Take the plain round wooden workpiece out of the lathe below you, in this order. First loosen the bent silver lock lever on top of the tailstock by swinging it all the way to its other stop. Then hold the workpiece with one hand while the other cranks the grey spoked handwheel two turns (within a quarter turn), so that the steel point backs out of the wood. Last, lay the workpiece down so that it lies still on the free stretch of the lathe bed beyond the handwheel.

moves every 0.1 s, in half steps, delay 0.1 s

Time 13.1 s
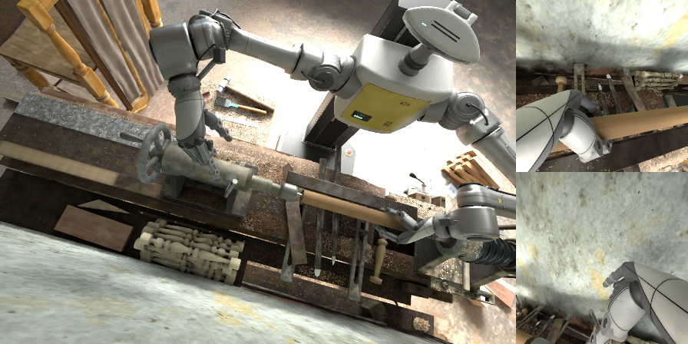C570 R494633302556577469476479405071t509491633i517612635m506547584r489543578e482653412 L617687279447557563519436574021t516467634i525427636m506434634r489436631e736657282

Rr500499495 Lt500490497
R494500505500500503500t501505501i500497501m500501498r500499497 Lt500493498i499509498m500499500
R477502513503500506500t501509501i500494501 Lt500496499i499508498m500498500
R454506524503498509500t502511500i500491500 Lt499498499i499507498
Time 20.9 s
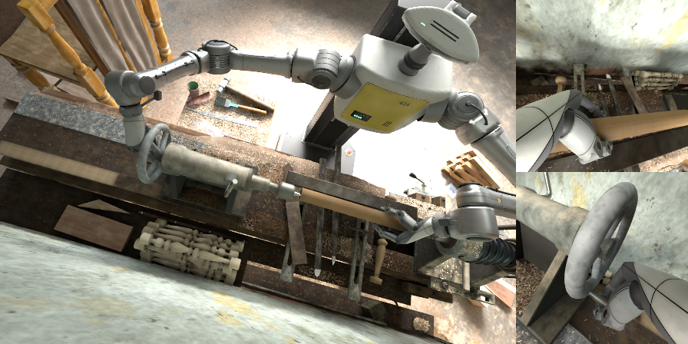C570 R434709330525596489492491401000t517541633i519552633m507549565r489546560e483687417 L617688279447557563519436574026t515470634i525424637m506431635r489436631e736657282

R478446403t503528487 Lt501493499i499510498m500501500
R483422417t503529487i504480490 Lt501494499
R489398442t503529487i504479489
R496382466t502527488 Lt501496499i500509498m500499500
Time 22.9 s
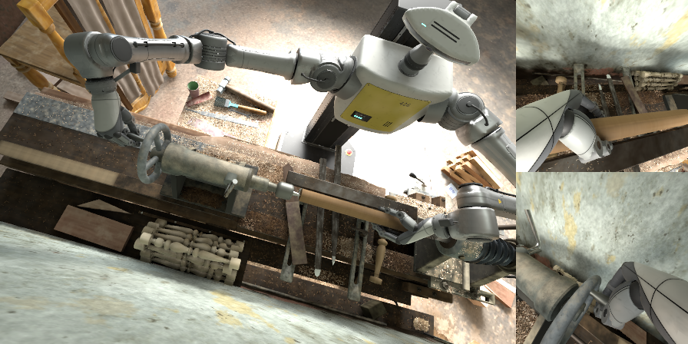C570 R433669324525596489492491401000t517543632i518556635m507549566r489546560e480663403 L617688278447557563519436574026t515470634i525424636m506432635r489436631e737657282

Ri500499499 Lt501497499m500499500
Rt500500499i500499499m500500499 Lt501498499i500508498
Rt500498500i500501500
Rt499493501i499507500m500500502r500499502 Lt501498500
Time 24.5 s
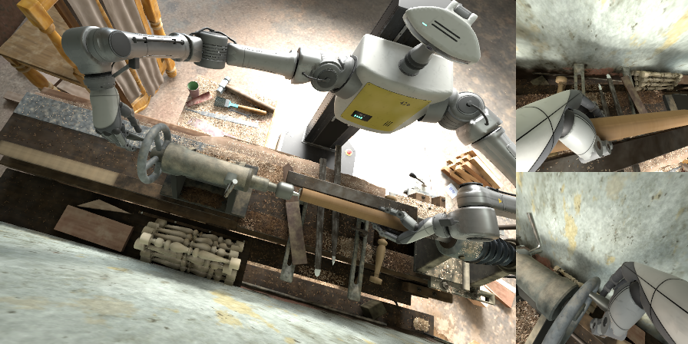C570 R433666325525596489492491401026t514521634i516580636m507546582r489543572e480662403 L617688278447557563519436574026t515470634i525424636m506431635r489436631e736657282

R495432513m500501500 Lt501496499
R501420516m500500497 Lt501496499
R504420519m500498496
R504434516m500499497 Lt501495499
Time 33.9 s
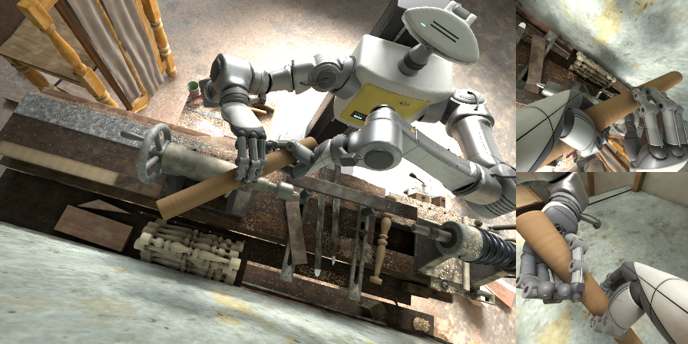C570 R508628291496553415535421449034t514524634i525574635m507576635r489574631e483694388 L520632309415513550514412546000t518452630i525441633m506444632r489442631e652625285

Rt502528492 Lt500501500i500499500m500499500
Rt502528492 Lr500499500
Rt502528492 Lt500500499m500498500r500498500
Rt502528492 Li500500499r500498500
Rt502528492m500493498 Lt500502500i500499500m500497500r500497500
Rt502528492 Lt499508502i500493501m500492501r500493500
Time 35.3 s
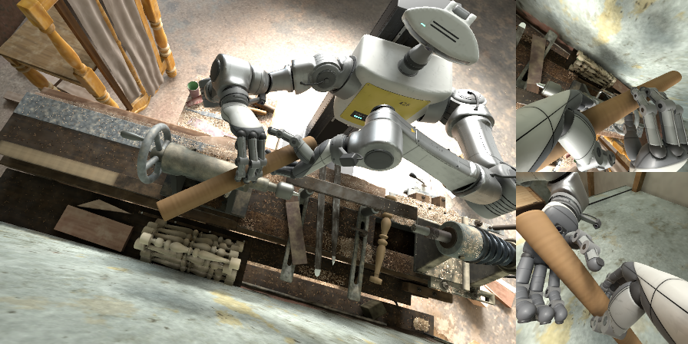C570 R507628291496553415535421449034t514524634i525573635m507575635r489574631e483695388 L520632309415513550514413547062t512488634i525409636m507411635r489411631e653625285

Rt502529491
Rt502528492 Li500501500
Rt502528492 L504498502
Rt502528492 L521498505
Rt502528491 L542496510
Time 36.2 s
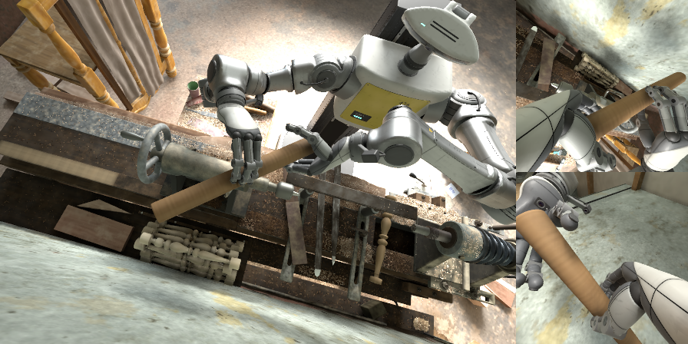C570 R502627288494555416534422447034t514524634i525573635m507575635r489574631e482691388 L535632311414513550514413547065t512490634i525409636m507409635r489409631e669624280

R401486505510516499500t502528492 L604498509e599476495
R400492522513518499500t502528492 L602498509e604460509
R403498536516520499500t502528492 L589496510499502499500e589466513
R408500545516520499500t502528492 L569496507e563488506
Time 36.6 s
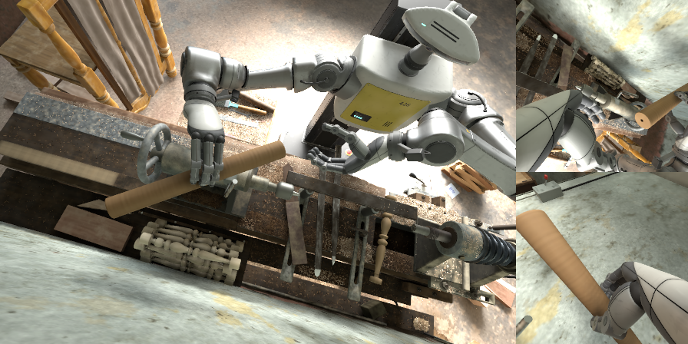C570 R484626289487560421528426439034t514524634i525573635m507575635r489574631e481686391 L554632313414512550514413547065t512490634i525409636m507409635r489409631e685619280

R408504548516520499500t502528492 L541498503e534500501
R408506551516522499500t502528492
R409506552517522501500t502528492
R412504555517522501500t502528492
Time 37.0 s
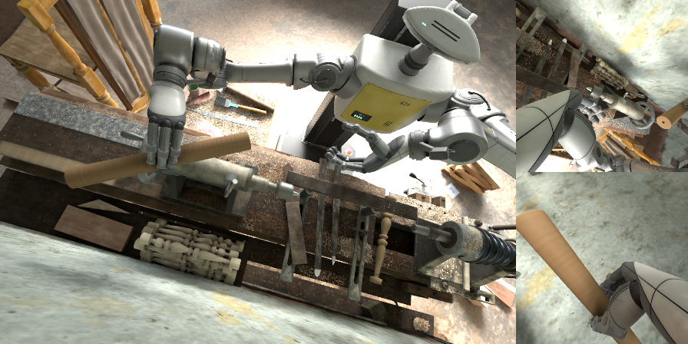C570 R463627298478569431518433428034t514524634i525573635m507575635r489574631e480681398 L563632313414513550514413547065t512490634i525409636m507409635r489409631e695618282

R415504555517522501500t502528492
R413504554516522499500t502528492
R410506554516522499500t502528492
R410506554517522501500t502528492
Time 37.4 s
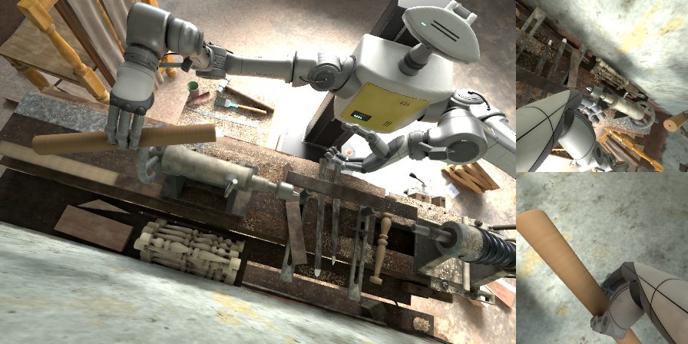C570 R444630310469576443506442419034t514524634i525573635m507575635r489574631e480676404 L563632314415513550514413547065t512490634i525409636m507409635r489409631e695618282

R410506554517522501500t502528492
R413504554517522501500t502528492
R413504554517522501500t502528492
R412504552517522501500t502528492
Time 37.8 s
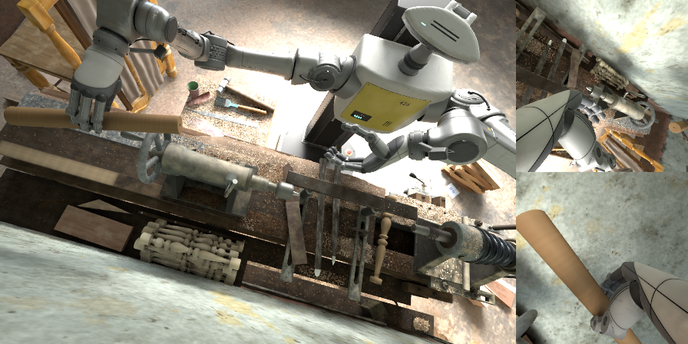C570 R424632321463582458493452413034t514524634i525573635m507575635r489574631e480668407 L563632313415513550514413547065t512490634i525409636m507409635r489409631e695618282

R411506551515522502500t502528492
R411506551515522502500t502528492
R412508552515522502500t502528492
R415510552514520500500t502528492
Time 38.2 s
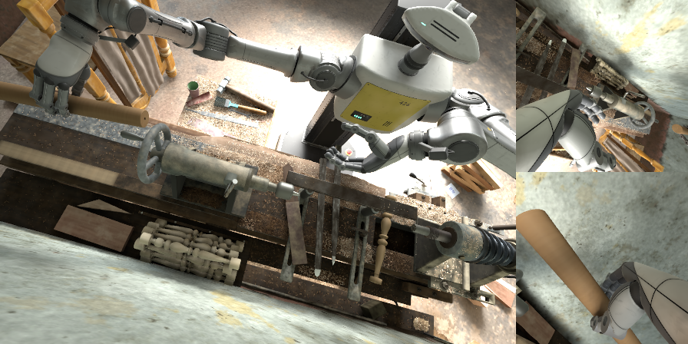C570 R401635333458587475478464410034t514524634i525573635m507575635r489574631e481653407 L563632313415513550514413547065t512490634i525409636m507409635r489409631e695618282

R418524550514520500500t502528492
R421538547513518502500t502528492i498486496
R429560536513514502500t502528492
R441574528510512502500t502528492
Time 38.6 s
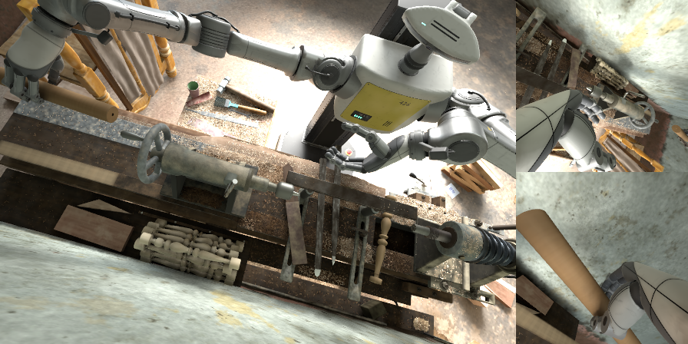C570 R386641342456589488467471410034t514524634i525573635m507575635r489574631e482648401 L563632314415513550514413547065t512490634i525409636m507409635r489409631e695618282

R457588518507508502500t502528492
R468596513504506502500t502528492
R479602506t502528492
R486602502t502528492
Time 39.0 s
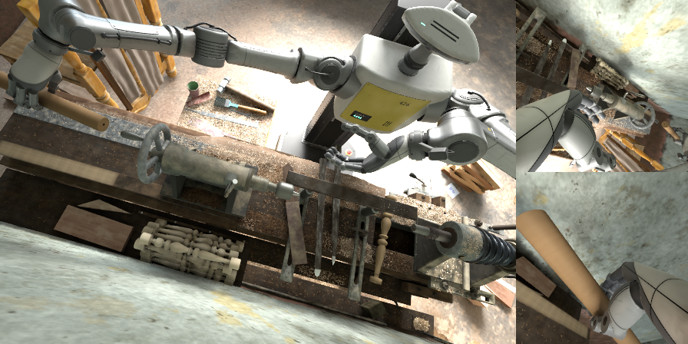C570 R374660346456590495462476411034t514524634i524574635m507575635r489574631e481653397 L563632313415513550514413547065t512490634i525409636m507409635r489409631e695618282

R490604498t502528492
R492602497t502528492
R494602497t502528492
R494602497t502528492
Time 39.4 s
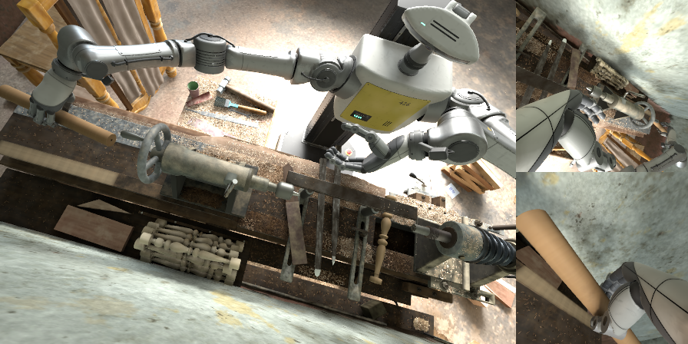C570 R371682346456589495461476411034t514524634i524574635m507575635r489574631e480666402 L563632313415513550514413547065t512490634i525409636m507409635r489409631e695618282

R495602494t502528492m499493498
R495600491t502528492
R497586491t502528492
R502566493t502528492
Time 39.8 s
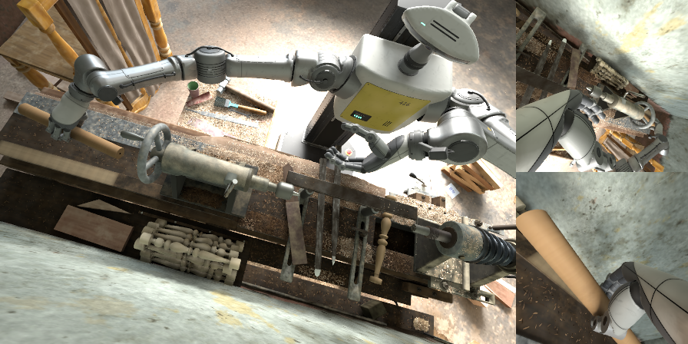C570 R368708344456590495461476411034t514524634i524574635m506576635r489574631e480679399 L563632313415513550514413547065t512490634i525409636m507409635r489409631e695618282

R504536496t502528492
Rt501528492
Rt501528492
Rt501528492
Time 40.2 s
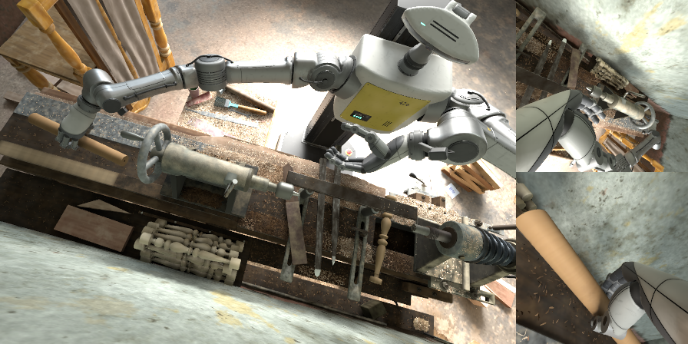C570 R368715343455589495461476411034t514524634i524574635m506576635r489574631e480682398 L563632313415513550514413547065t512490634i525409636m507409635r489409631e695618282

Rt501528492
Rt501528492
Rt501528492
Rt501528492
R506492503t501528492
Rt501528492
Rt501528492
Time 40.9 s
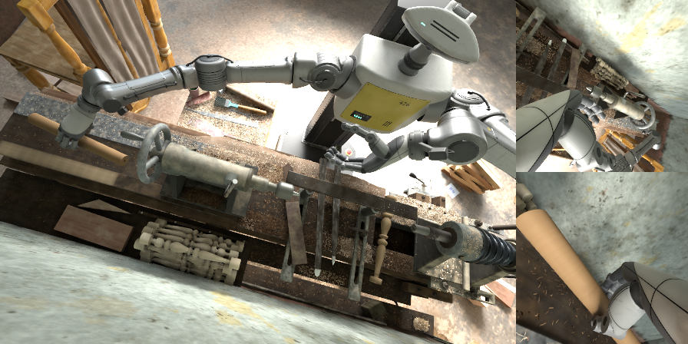C570 R368715343455589495461476411034t514524634i524574635m506576635r489574631e480682398 L563632313415513550514413547065t512490634i525409636m507409635r489409631e695618282

Rt501528492r501495498
R506500500t501528492
R508514500500498503500t501528492
R508528500t501528492r500497499
R507532502t501528492
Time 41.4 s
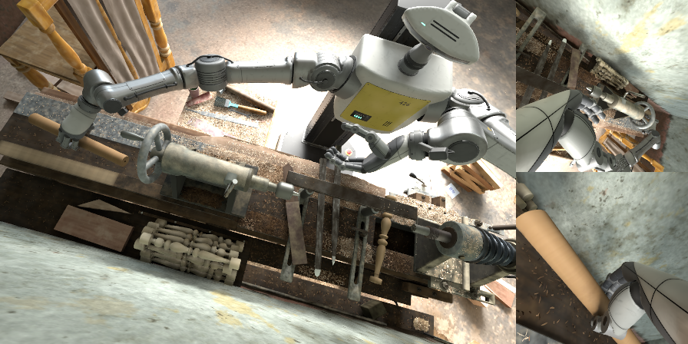C570 R368716343455589495462476411034t514524634i524574635m506575635r489573630e480683399 L563632313415513550514413547065t512490634i525409636m507409635r489409631e695618282

R506526500501500501500t500528492
R506520500t500528492
R507514502t500528492
R506510503t500528492
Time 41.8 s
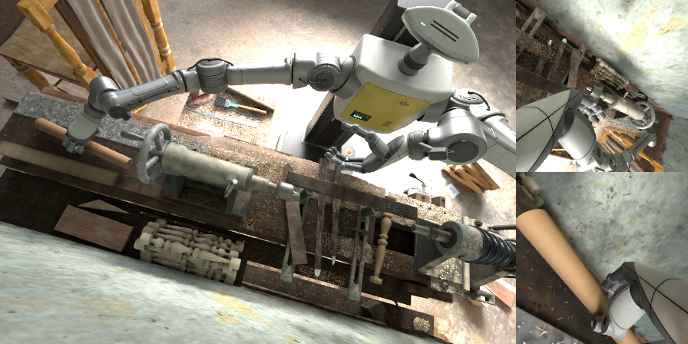C570 R368723343454589496462476411034t514524634i524574635m506576635r489574630e481686399 L563632313415513550514413547065t512490634i525409636m507409635r489409631e695618282

R506506503t500528492
Rt500528492
Rt500528492
Rt500528492
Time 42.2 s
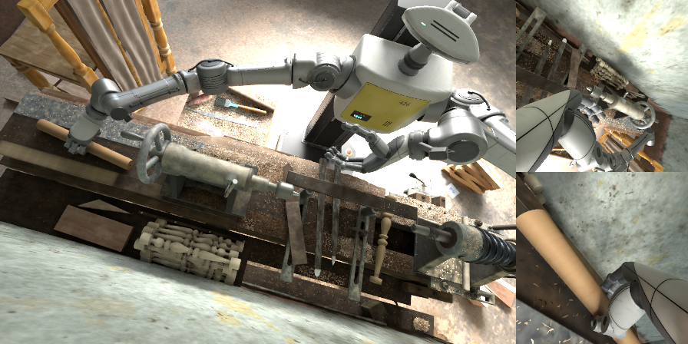C570 R368725343454589496462476410034t514524634i524574635m506576635r489574630e481687399 L563632313415513550514413547065t512490634i525409636m507409635r489409631e695618282

Rt500528492
R504500502t500518496i500491498m500495499r500498500
Rt500504500i500498500m500499500r500499500
Rt500499500i499500500m500501500r500501500
Ri499500500
Rt500499500i500500499r500501500
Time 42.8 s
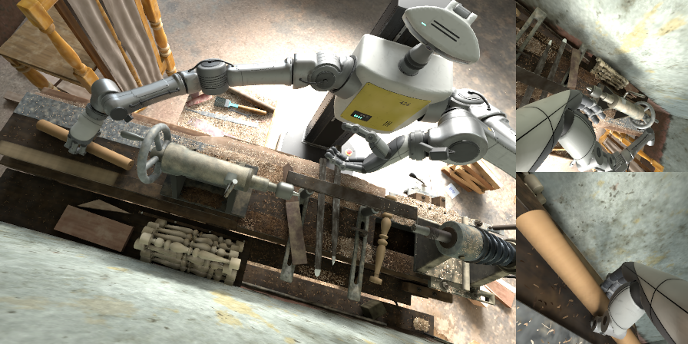C570 R368725343454589496462476410036t514524634i524575635m506577636r489575631e481687398 L563632313415513550514413547065t512490634i525409636m507409635r489409631e695618282

Rt500499500i500500499m500501500r500501500
Rt499496500i500503500m500503500r500504500
Rt499491500i500508500m500508499r500508500
Rt498487500i500513500m500510499r500511500
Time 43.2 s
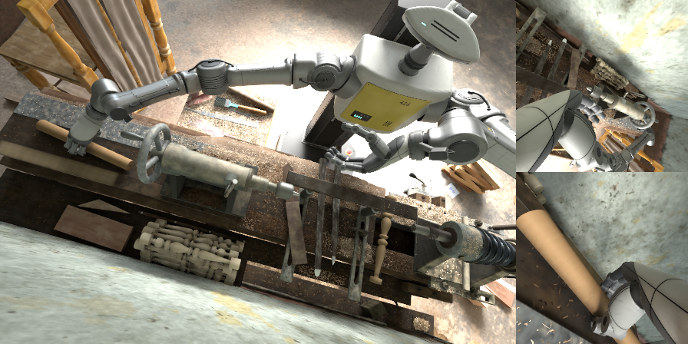C570 R368725343454589496462476410039t514523634i524577635m506579636r489577631e481687398 L563632313415513550514413547065t512490634i525409636m507409635r489409631e695618282

Rt497484500m500508500r500510500
Rt498486500
Rt498488500i501501501
L501500501
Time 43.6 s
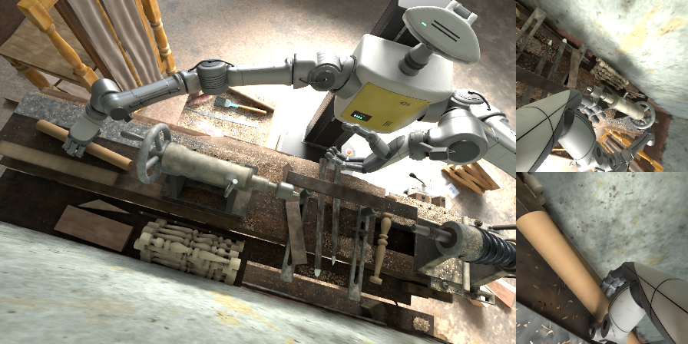C570 R368725343454589496462476410061t512512634i524590635m506589635r489589631e481687398 L563632313415513550514413547065t512490634i525409636m507409635r489409631e695618282

Ri500499500r499501500
R503500503
R504490504t499495500
R505474506e497486511
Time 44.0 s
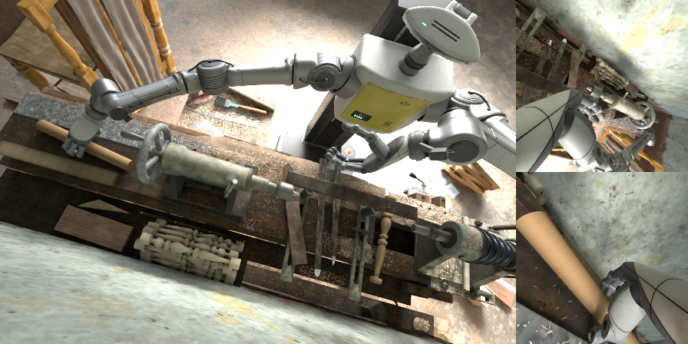C570 R368724343454589496462477410066t512507634i525589635m506589635r488590631e481687398 L563632313415513550514413547065t512490634i525409636m507409635r489409631e695618281

R505446509t500501500
R510420510t501505500
R515406516t501506500
R519404520t501505500
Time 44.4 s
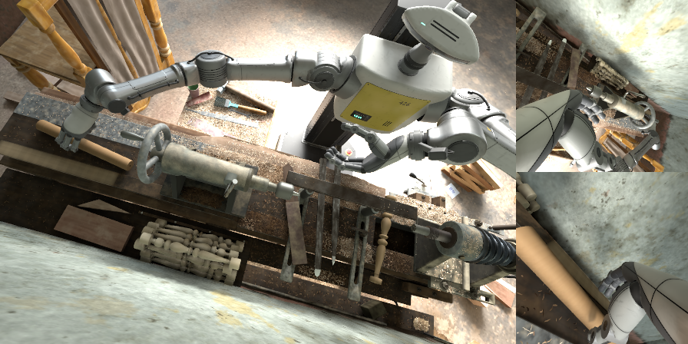C570 R369713344454589496462476411065t512508634i525589635m506589635r488591631e480682402 L563632313415513550514413547065t512490634i525409636m507409635r489409631e695618281

R523402525
R527404526
R529404528
R529404528
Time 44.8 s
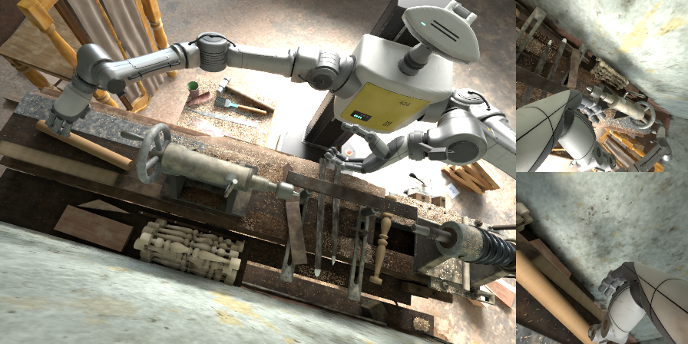C570 R373693349454589496462476411061t512512634i525589635m506589635r488591631e481673412 L563632313415513550514413547065t512490634i525409636m507409635r489409631e695618281

R527406526
R526414525
R523430522e505464514
R518450516
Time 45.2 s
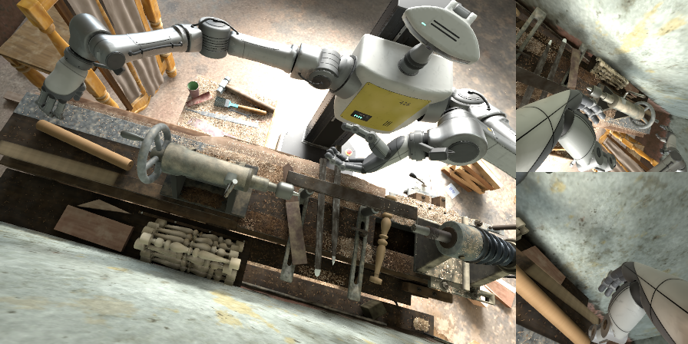C570 R378675354454589495462476411061t512512634i525589635m506589635r488591631e482665418 L563632313415513550514413547065t512490634i525409636m507409635r489409631e695618281

R510474510
hold
hold
R504498502
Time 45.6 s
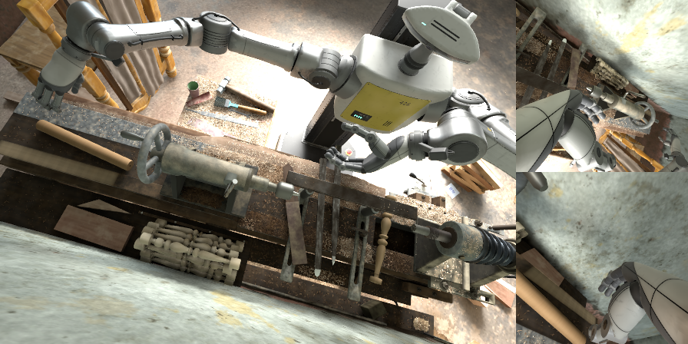C570 R379670355454589496462476411061t512512634i525589635m506589635r488591631e482661419 L563632313415513550514413547065t512490634i525409636m507409635r489409631e695618281

hold
hold
hold
hold
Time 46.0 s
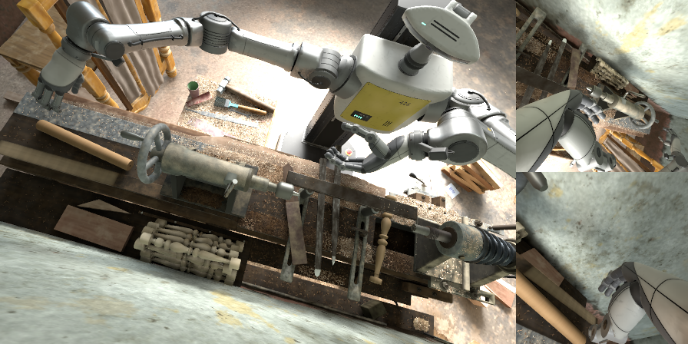C570 R379670355454589496462476411061t512512634i525589635m506589635r488591631e482661419 L563632313415513550514413547065t512490634i525409636m507409635r489409631e695618281

hold
hold
hold
hold
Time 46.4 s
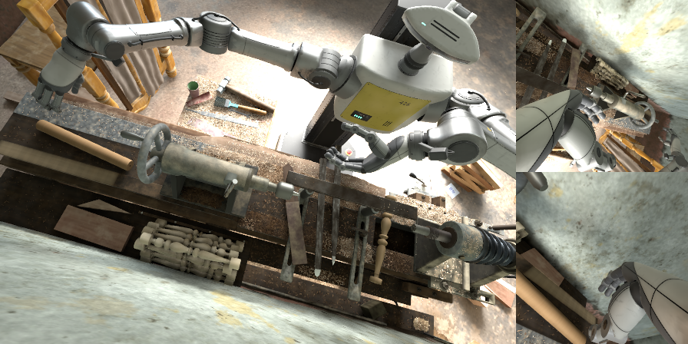C570 R379670355454589496462476411061t512512634i525589635m506589635r488591631e482661419 L563632313415513550514413547065t512490634i525409636m507409635r489409631e695618281

done
